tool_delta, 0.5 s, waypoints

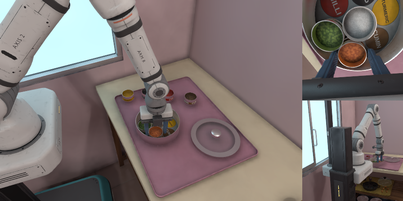R 8 626 499, -1 100 -1, 99 1 12, 58. Base. Camera 680, -1 68 73, 100 2 0

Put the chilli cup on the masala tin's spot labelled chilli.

R571529461500500500514
